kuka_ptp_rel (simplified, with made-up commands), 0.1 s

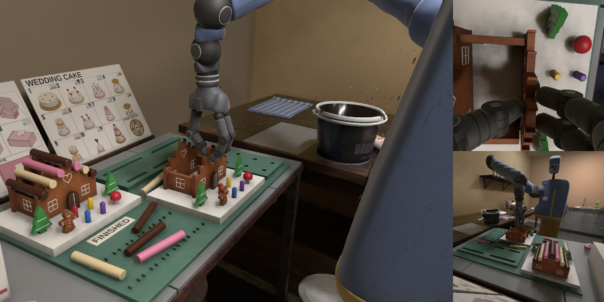R joints 118 30 -120 120 -66 17 -14, 635 -118 131, -6 -2 -100, -98 -17 7, 12, tips 0 -17 176, 15 17 178, -15 17 178. Torso joints 621. Camera 13 620 503, 57 -74 -36, -78 -62 4

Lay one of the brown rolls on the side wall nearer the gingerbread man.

PTP_REL {A1 1.36, A2 -0.10, A3 0.02, A4 0.08, A5 -0.04, A6 1.33, A7 0.12}
GRIP(15.2)
SET_thumb({thumb_x 0.0, thumb_y -1.5, thumb_z 0.0})
SET_index({index_x 0.0, index_y 1.2, index_z 0.0})
SET_middle({middle_x 0.0, middle_y 1.2, middle_z 0.0})
